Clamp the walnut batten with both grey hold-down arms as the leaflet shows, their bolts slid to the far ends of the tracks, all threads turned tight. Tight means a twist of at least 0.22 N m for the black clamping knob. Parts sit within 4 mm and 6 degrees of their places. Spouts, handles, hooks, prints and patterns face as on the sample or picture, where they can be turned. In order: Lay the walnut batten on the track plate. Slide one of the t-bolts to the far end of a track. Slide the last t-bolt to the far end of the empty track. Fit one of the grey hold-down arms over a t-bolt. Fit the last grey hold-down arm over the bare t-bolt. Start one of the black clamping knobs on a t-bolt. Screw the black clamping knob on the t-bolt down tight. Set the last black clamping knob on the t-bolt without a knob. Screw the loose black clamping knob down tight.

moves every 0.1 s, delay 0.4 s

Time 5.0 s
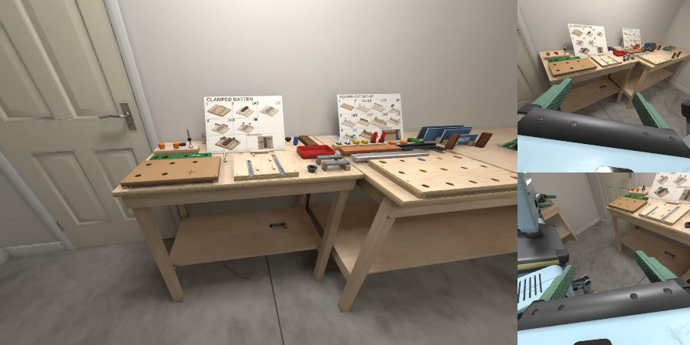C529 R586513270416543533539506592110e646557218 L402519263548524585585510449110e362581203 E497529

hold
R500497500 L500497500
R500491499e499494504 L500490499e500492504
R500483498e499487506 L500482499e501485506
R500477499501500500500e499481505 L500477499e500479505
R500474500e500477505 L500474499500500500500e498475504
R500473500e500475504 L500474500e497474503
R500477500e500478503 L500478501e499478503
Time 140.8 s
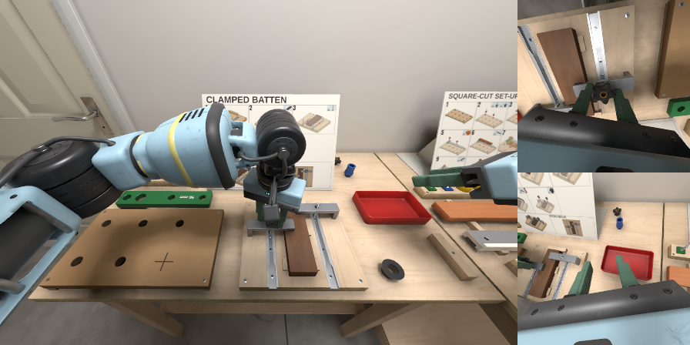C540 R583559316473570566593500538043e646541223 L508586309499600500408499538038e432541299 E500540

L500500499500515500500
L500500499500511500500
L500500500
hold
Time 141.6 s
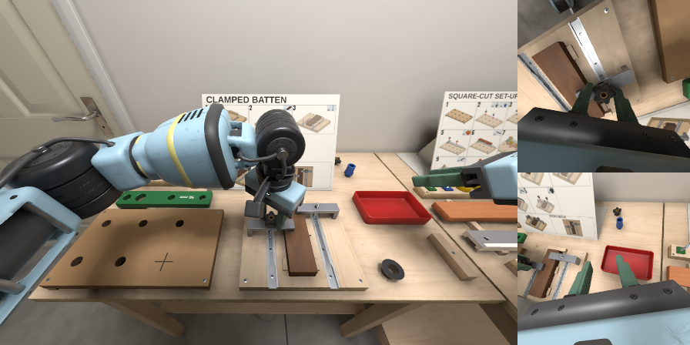C540 R583559316473570566593500538043e646541223 L508586309500600500423500564039e432542299 E500540

hold
hold
hold
R499504508499499500500 L499490500
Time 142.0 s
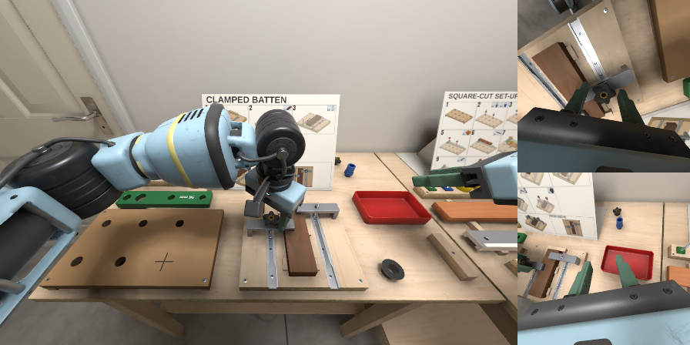C540 R583559316473570566593500538043e646541223 L508586309500600500424500564052e432542299 E500540

R498509518498499499500 L498481500500498500500
R497514529497499499500 L495482500499494501500
R496517536497498499503 L491488500498491502500e493485498
R496519540496497498500 L487492500497487501500e489487498
R496520542496498498500 L484495500497483501500
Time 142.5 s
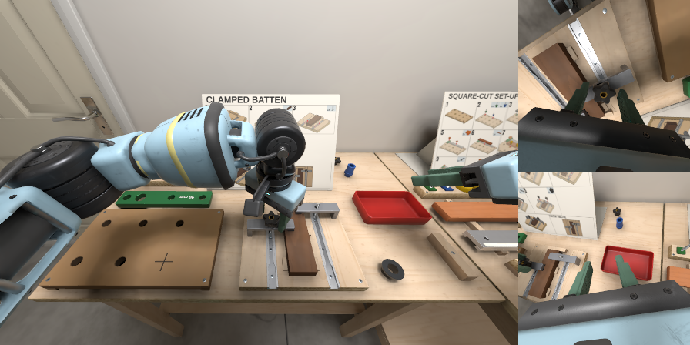C540 R583559317473571565592500538043e646541224 L508585309500600500424500565052e432541299 E500540

R495521542496498498500 L483497500496482502500
R496519542497498498506 L483496500496482502500e486492497
R496520542497498498500 L483497500496482502500
R496520542496497498500 L483497499496483501500
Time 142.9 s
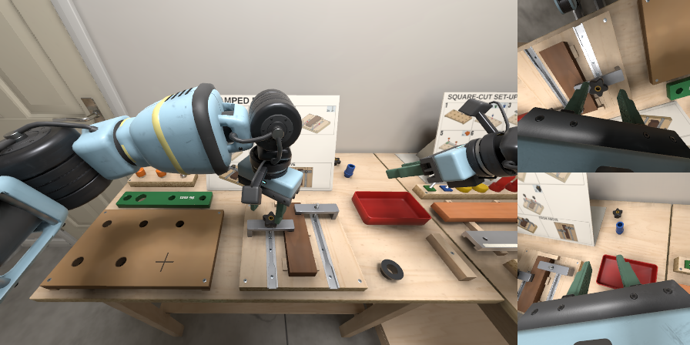C540 R582567332472575561591500541046e642544239 L504579309498600498416500554052e429536299 E500540

R496521542496497498500 L483498499496483500500
R496520542497498497504 L483496500496482500500
R496520542497498497500 L484496499496482501500
R496519542496498498500 L484497499496482500500
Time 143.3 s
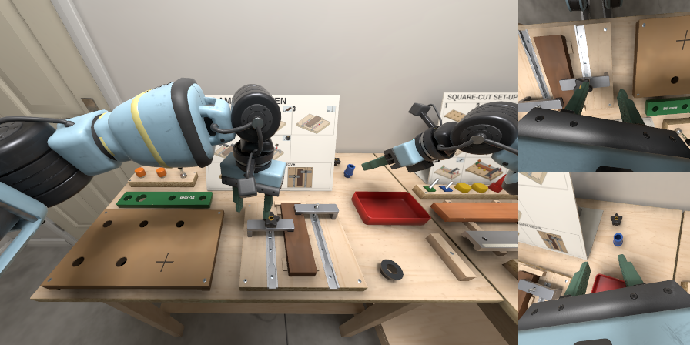C540 R580576351473579555590500544052e635548256 L496578309497600491404500529052e423534298 E500540

R496518541496498498500 L484497500496482499500
R496516537497498498500 L484497500496482499500
R498513528498498498500 L484496500496483499500
R499508520 L485496500496483499500e482497493
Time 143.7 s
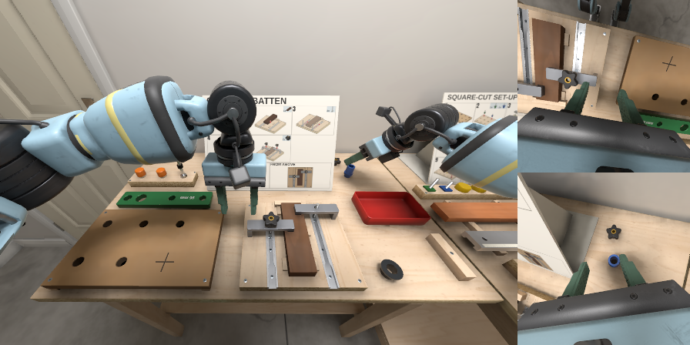C540 R578586370473583549588500548056e623551273 L489577309499599485400500502052e416535296 E500540

R500503511e488497508 L485496500496482499500
L484496500496482498500
L485496500497482498500
L485498500496482498500
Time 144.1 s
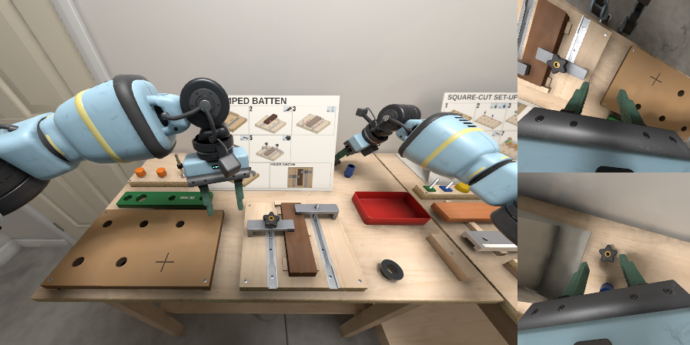C540 R576593385474586543586501551056e606552286 L482575309506598479403500474052e407535293 E500540

L485496501496483497500
L484496501497483497500
L484497501497482497500
L485497501497482497500
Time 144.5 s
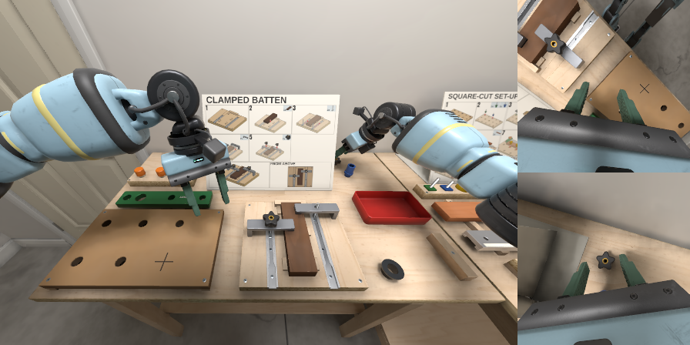C540 R576593388474586543586500551056e603550288 L475573309514596477414500449052e398534289 E500540

L485497501498483497500
L485496502498482497500
L485496502498482497500
L485496502498482496500
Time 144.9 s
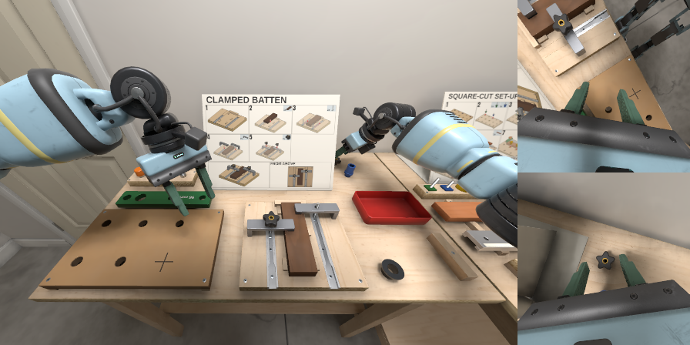C540 R576593388474586543586500551056e603550288 L468571309525594477431500427052e389536284 E500540

L484497502498483496500
L484497502499483496500e481500480
L485496502499482496500e482499479
L484496502499482496500e483501479
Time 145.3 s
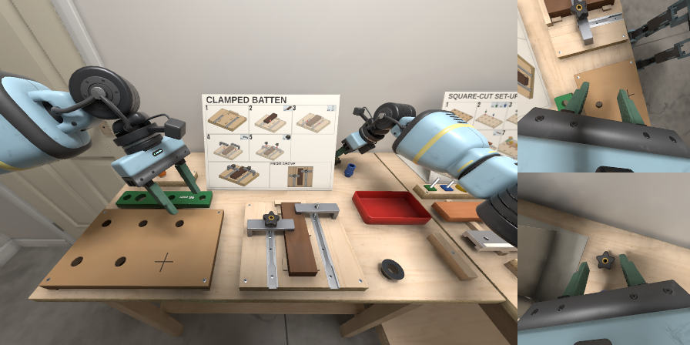C540 R576593388474586543586500551056e603550288 L462570310535592482454500411052e380537277 E500540

R500499500 L484496503500482496500e484500478
L484497503500482496500
L484496503500483496500
L483497503500483496500
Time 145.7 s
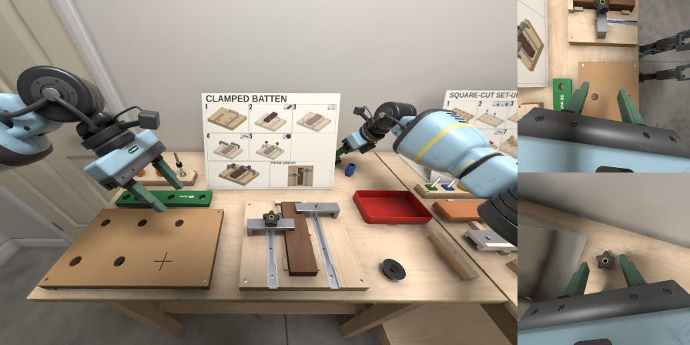C540 R576593388474586543586500551056e603550288 L455568310544589491480500402052e372537268 E500540

L483496503501482496500
L483496503501482496500
L483496503501483496500
L483496504502482496500
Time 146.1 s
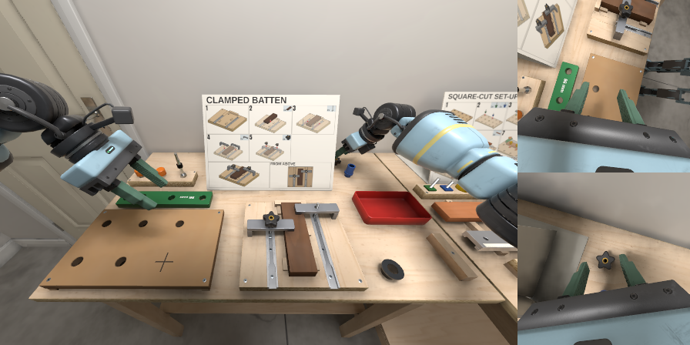C540 R576593388474586543586500551056e603551288 L448567312550586504507500400052e365538259 E500540

L483496504502482496500
L482496503502482496500
L482497503502482497500
L482497503502483497500
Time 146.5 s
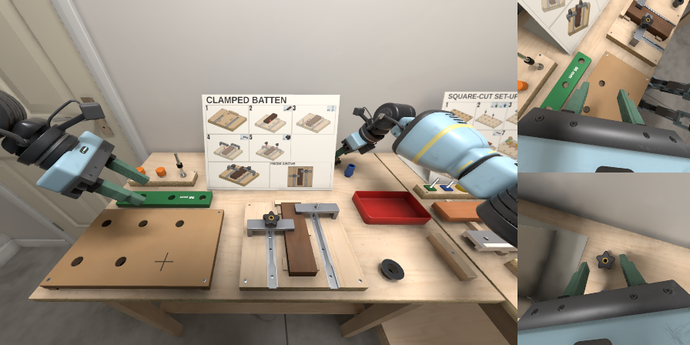C540 R576593388474586543586500551056e603550288 L440565314553583519534500406052e360539249 E500540

L482496503503483497500
L481496503503482497500
L481496503503482497500
L481496503503482498500
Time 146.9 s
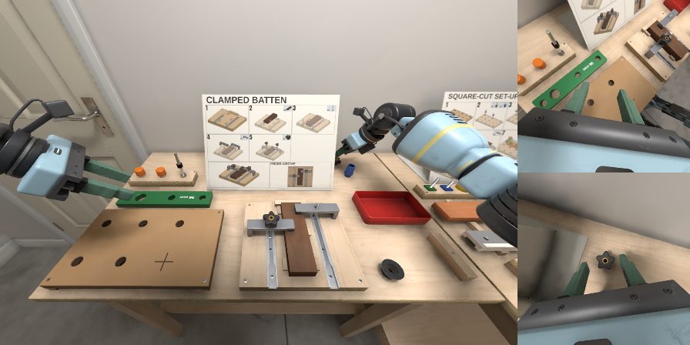C540 R576593388474586543586500551056e603550288 L433563315549579536559500419052e356540239 E500540

L482496503503483498500
L482496503504484498500
L486498502503487499500
L491499501502492500500
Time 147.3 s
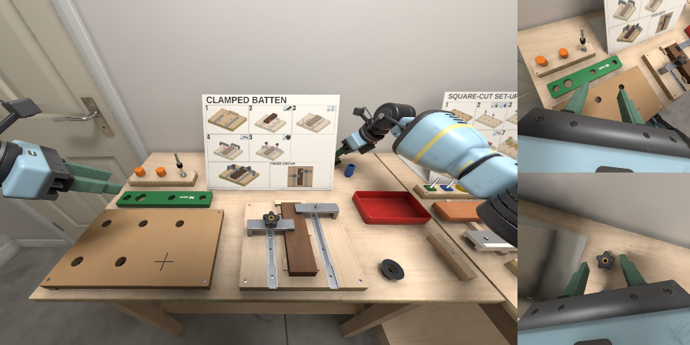C540 R576593388474586543586500551056e603550288 L424562317541575552578500438052e354541231 E500540

L496499501501496500500
hold
hold
R500506502500500500497
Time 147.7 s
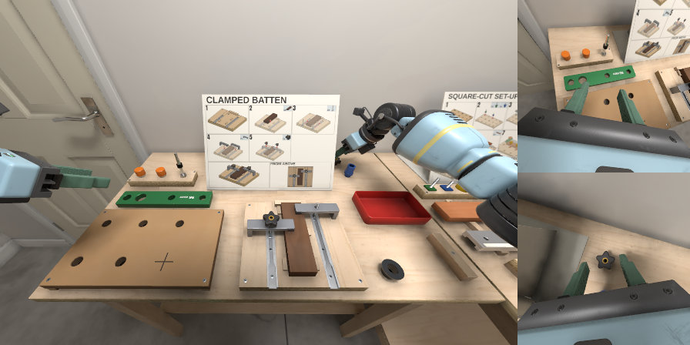C540 R576593388474586543586500551056e603550288 L417560318529571564591500458052e354541225 E500540

R499512503500499500495
R498515504
R498514504
R498513503
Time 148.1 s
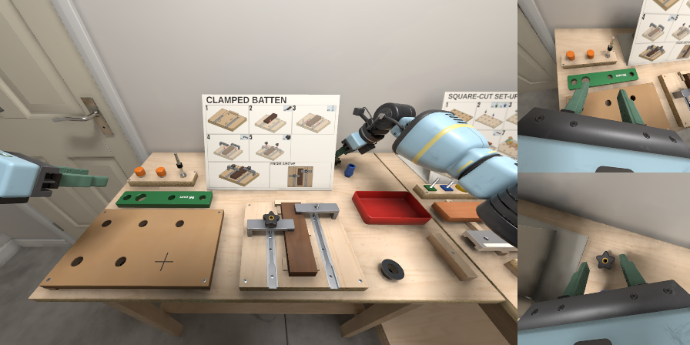C540 R576593388474586543586500551056e603550288 L416560318527570566592501462052e353541225 E500540

R499512503
hold
hold
R500500500
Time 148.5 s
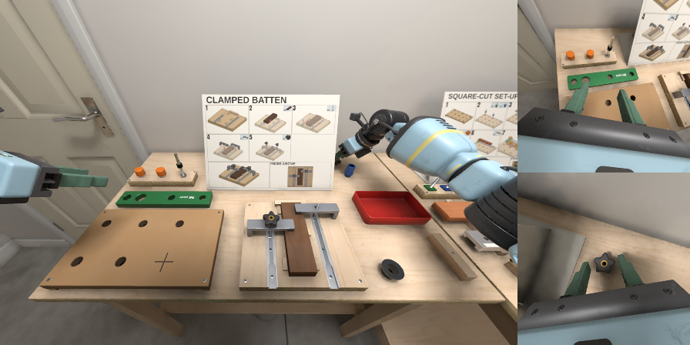C540 R576599389473586543585500552051e600553289 L416560318527570566592501461052e353541225 E500540

hold
R500500500500500499460
R500500500500500499460 L499500500
R500500500500500500460
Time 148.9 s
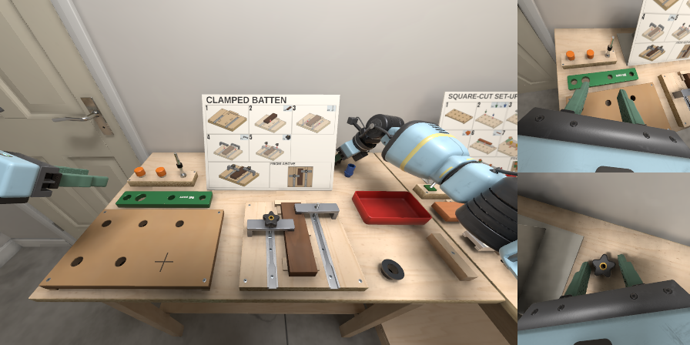C540 R575602390473586543585500552051e598554290 L416560318527570566592501461052e353541225 E500540

R500500500500500500490
R500500500500500500490
R500500500500500500490
hold
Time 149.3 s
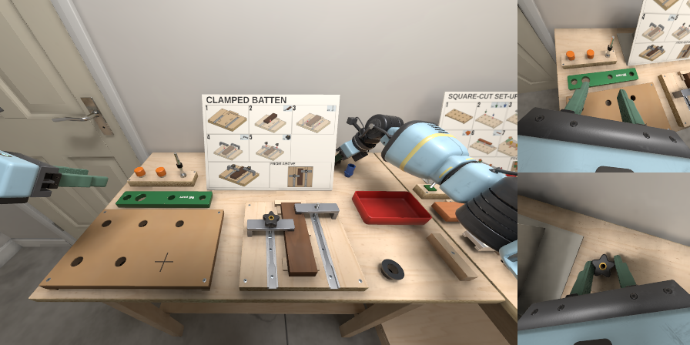C540 R575602390474587543585500552038e598554290 L416560318527570566592501461052e353541224 E500540

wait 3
R500490499
R500478497
R500469490500498500500
R501466481500496500500
R503464472500494501500
R503466465499493501500
R500468460499492500500
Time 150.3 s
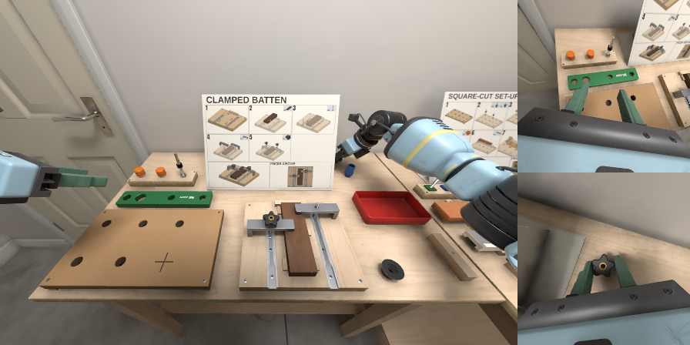C540 R575598390474586543585500552038e600552289 L416560318527570566592501461052e353541224 E500540

R496471458500491500500
R491476456500491500500
R486480454499490501500
R481485454499490501500
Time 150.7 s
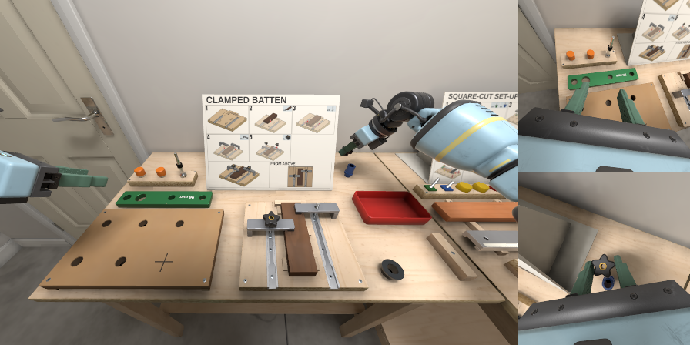C540 R576583378471586541581500559038e612547282 L416560318527570566592500461052e353541224 E500540

R478489454499490500500
R475494455499491500500
R472498456499491500500e511498486
R469504458500491500500
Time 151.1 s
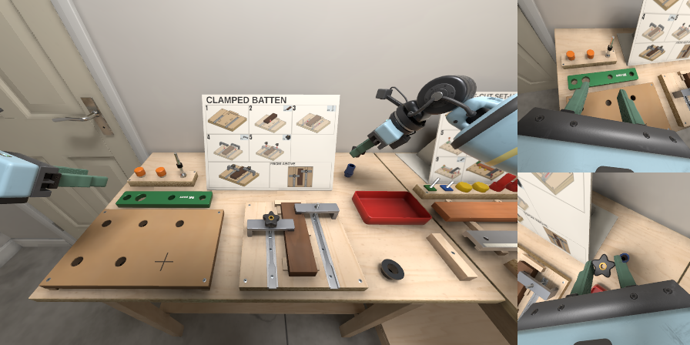C540 R573571359466586537572499569038e624545271 L416560318527570566592500461052e353541224 E500540

R467508461500491501500
R466512464499492501500
R468513469499493500500
R474511476499495500500
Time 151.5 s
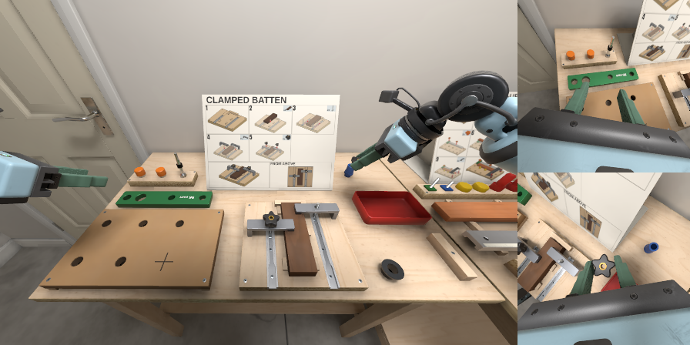C540 R562568339461587532562499578038e630544264 L416560318527570566592500461052e353541224 E500540

R482508484500497500500
R491504492500498500500
hold
hold
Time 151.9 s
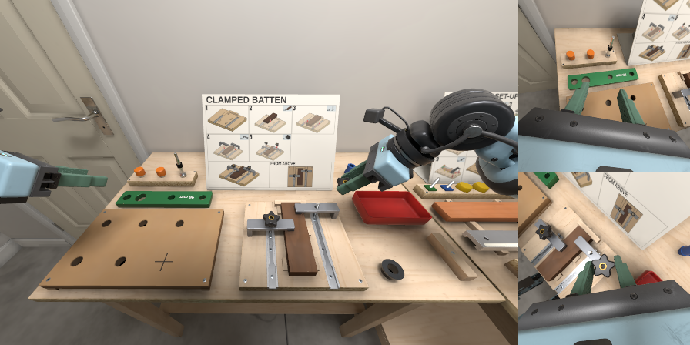C540 R548573323458587527553500585038e631546263 L416560318527570566592501461052e353541224 E500540

hold
hold
R495504503
R489508506
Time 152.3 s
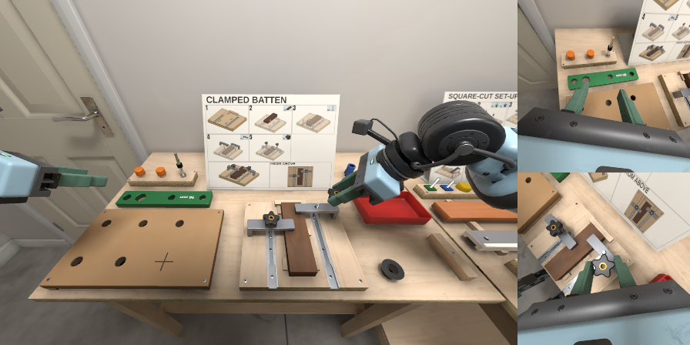C540 R543575319457587525550500587038e630546264 L416560318527570566592501461052e353541224 E500540

R486510508
R486511508
R490511506e493501508
R495509503
R499505501
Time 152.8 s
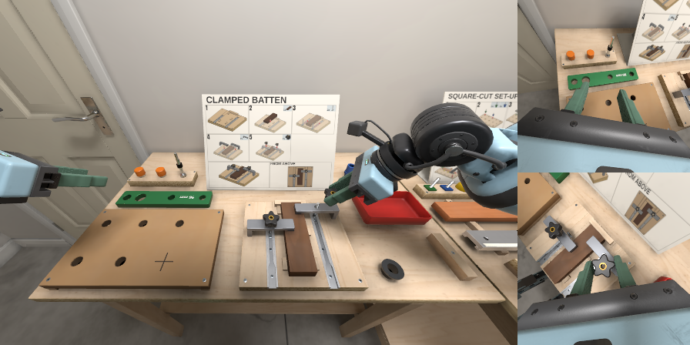C540 R541576320457587525550500587038e628547267 L416560318527570566592501461052e353541224 E500540

hold
hold
hold
R500501500
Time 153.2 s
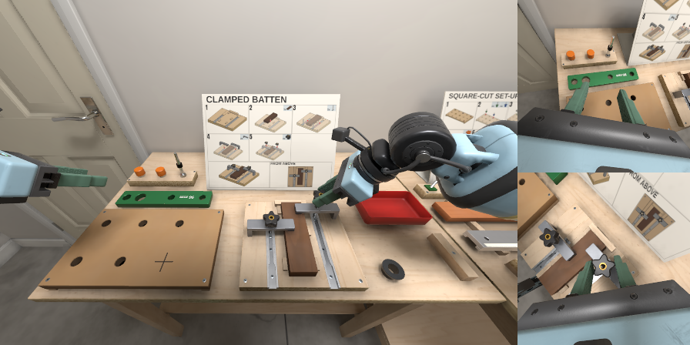C540 R536581323457587525550500587038e625548270 L416559318527570566592501461052e353541224 E500540

hold
R500503500
R500504500
R500505500
R500506500
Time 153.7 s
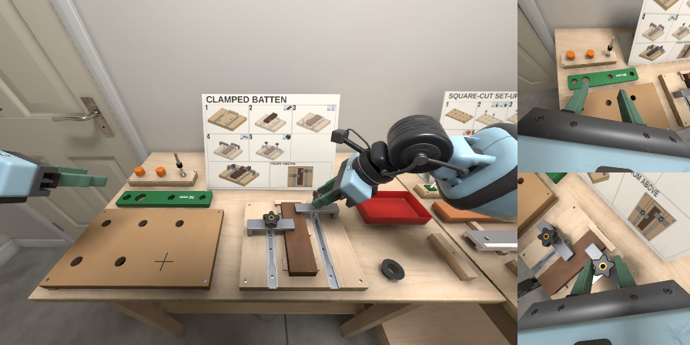C540 R536582323457587525550500587038e625549270 L416559318527570566592501461052e353541224 E500540

R500506500
R500506500
R500506500
R500505500
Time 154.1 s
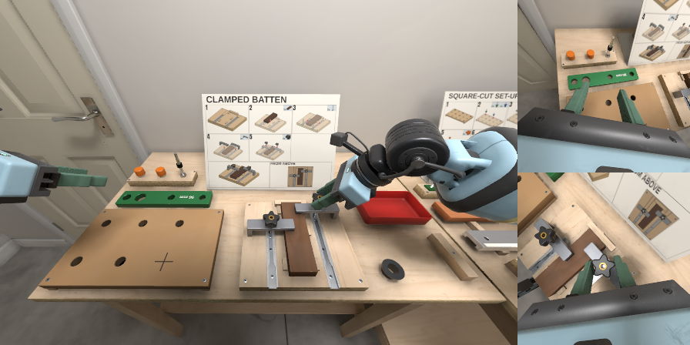C540 R536584323457587525550500587038e625549270 L416559318527570566592501461052e353541224 E500540

R500500500
hold
hold
hold
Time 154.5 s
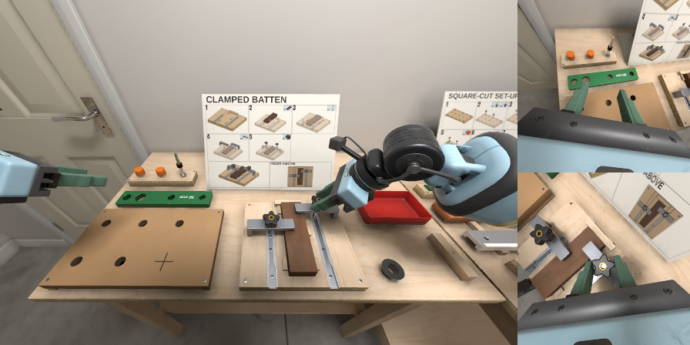C540 R537586323457587525550500587038e625550269 L416559318527570566592501461052e353541225 E500540

hold
hold
R500500500499500500517
hold
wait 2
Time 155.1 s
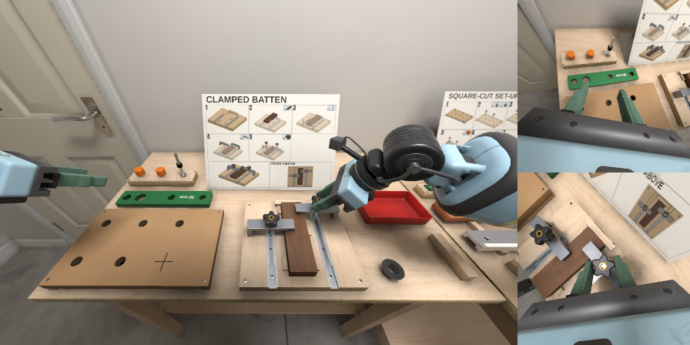C540 R537586323457587525550500587038e626550269 L416559318527570566592501461052e353541224 E500540

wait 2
R500500500499498498500
R500500499498496495500
R500500499496494491500
R501500499495492488500
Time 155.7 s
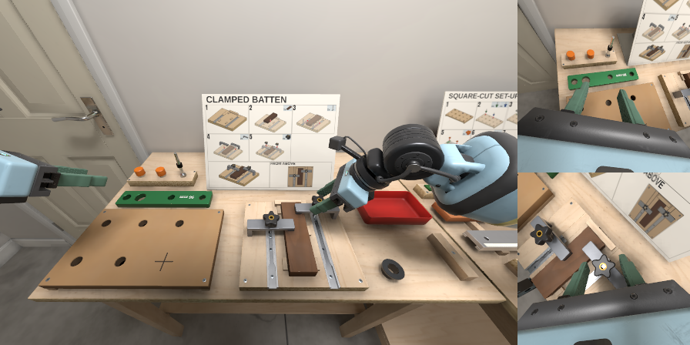C540 R537586323457587524550501587055e625550270 L416559318527570566592501461052e353541224 E500540

R501500500495491487500
R501500499495490487500
R501500499495490487500
R500500499495491487500
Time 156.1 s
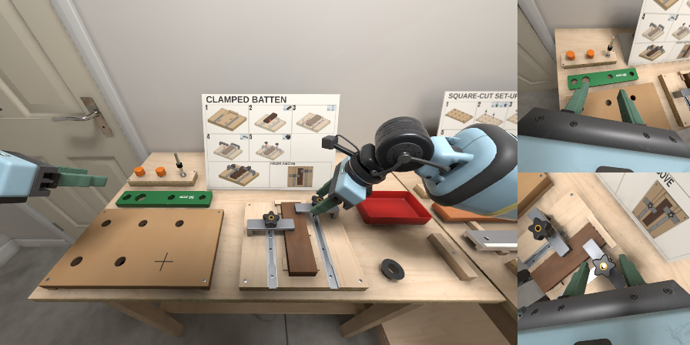C540 R537586322464592518544500590055e623549273 L416559318527570566592501461052e353541224 E500540

R500501499496491486500
R501500500497492487500
R501500500498494490500
R501499500499496494500
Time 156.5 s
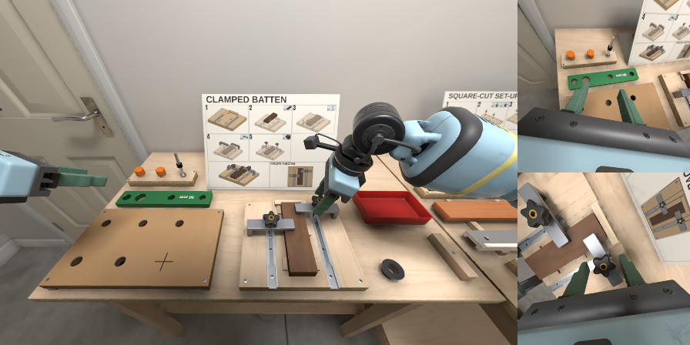C540 R537586322482598506530500596055e615545280 L416559318527570566592501461052e353541224 E500540

R501500500500497497500
R500500500500499499500
hold
hold
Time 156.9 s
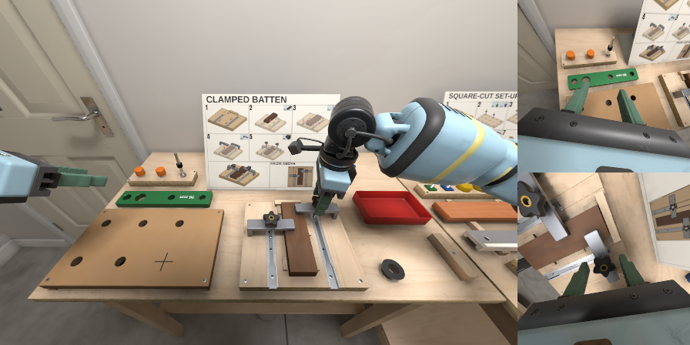C540 R537585322498600501519500598055e607542286 L416559318527570566592501461052e354541224 E500540

R500500500500480500494
R500500500500459500500
R500501500500452499500e500498500
R500501500501451499500
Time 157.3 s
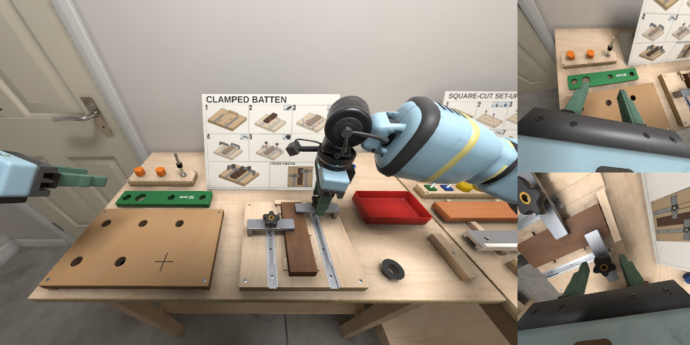C540 R538585322500600500517500599055e606541286 L416559318527570566592501461052e353541224 E500540

R500500500501451500500
R500499500500452500500
R500500500500452499500
R500500500500452499500
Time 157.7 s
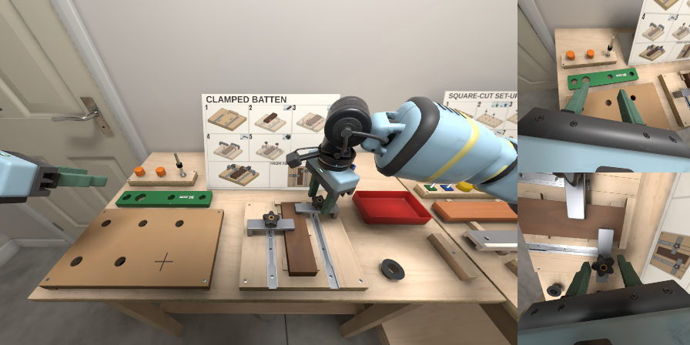C540 R538586322500600500460500592049e606541286 L416559318527570566592501461052e353541224 E500540

R500500500500451499500
R500500500500451499500e500498500
R500500500500452500500
R500500500500452500500
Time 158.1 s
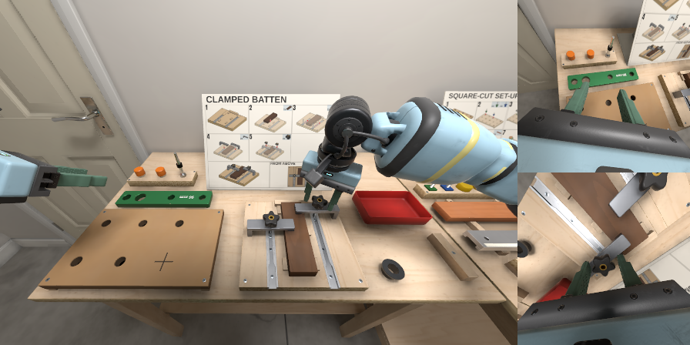C540 R538585322500600501409500541049e606542286 L416559318527570566592501461052e353541224 E500540

R500501500500451499500
R500500500501455499500
R500500500500472500500
hold
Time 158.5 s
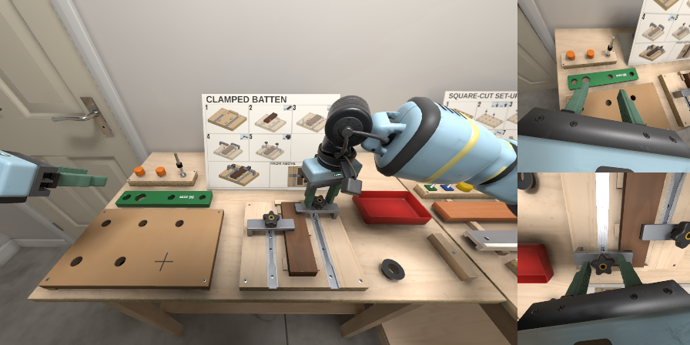C540 R538585322499600500405500468049e606542286 L416559318527570566592501461052e353541224 E500540

R500500500500499500500
R500500500500500500460
R500500500500500500460
R500500500500501500460
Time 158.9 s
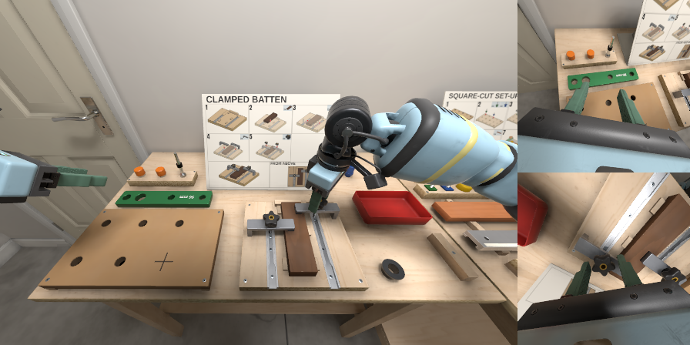C540 R538586322500600500434500425049e606543287 L416559318527570566592501461052e353541224 E500540

R500500500500501500490
R500500500500504500490
R500500500500522500490
R500500500500542500500e500497500
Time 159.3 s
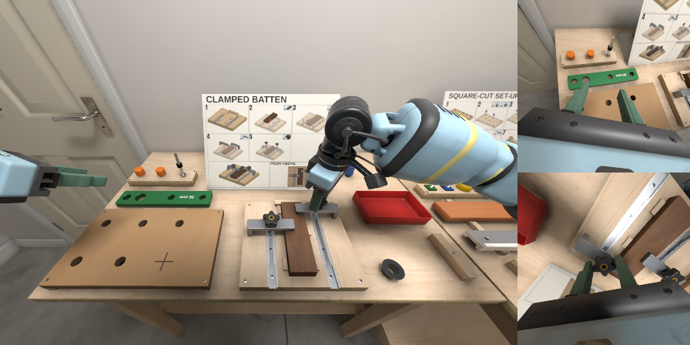C540 R538586322500600500434500425039e606543287 L416559318527570566592501461052e353541224 E500540

R500500500500551501500
R500500500500552501500
R499500499500553501500
R499500499499553501500e500498500
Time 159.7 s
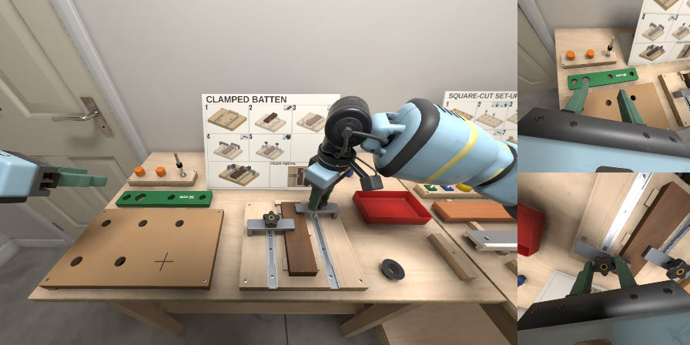C540 R538586322500600500418500443039e606543287 L416559318527570566592501461052e353541224 E500540

R499500500499552501500
R498500500500553502500
R498500500500553502500
R498500500500553502500e500497500
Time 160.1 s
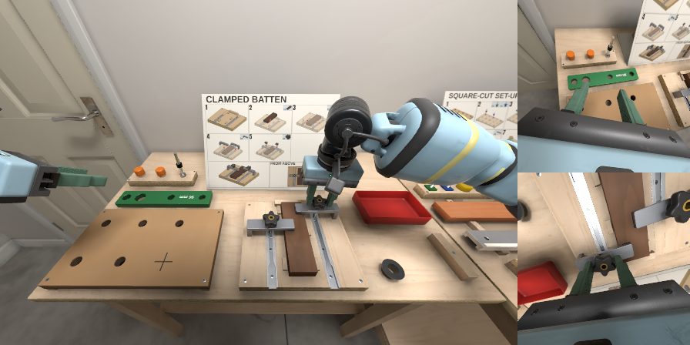C540 R538586322501600501402500519039e606543286 L416559318527570566592501461052e353541224 E500540

R499500500500553502500
R499500500500553502500
R499500500500553501500
R499500500500553501500
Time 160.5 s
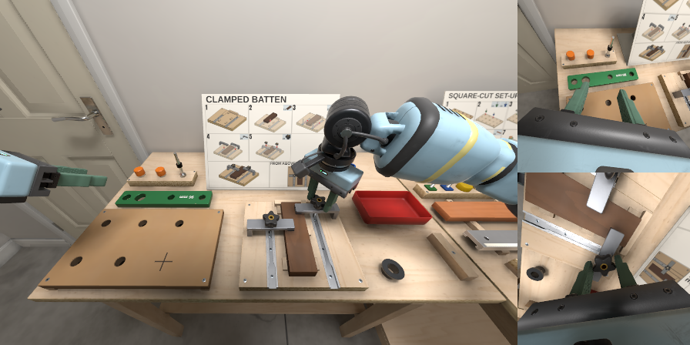C540 R538586322501600500445500584039e605542287 L416559318527570566592501461052e353541224 E500540

R499500500500552501500e501497499
R499500500500552501500
R499500500500553502500
R499500500500553502500
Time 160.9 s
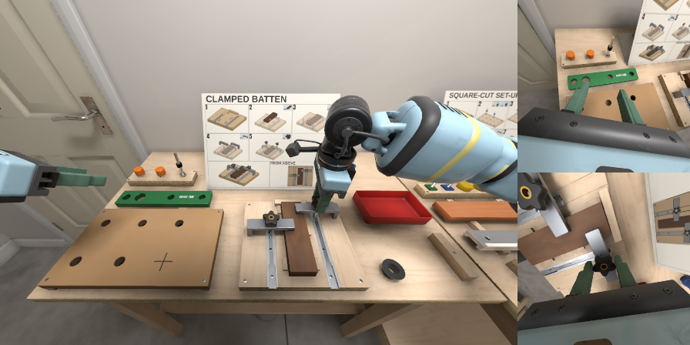C540 R538585322501600500523499597039e606541286 L416559318527570566592501461052e353541224 E500540

R498500500500553502500e500497500
R498500500500553501500
R498500500500553502500
R498500500500553502500
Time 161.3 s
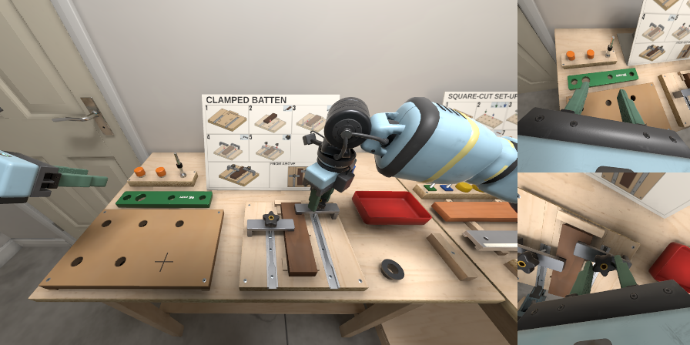C540 R538586322500600501586499551039e606541286 L416560318527570566592501461052e353541224 E500540

R498500500500553502500
R498500500500553502500e501496499
R498500500500553502500
R499500501500552502500
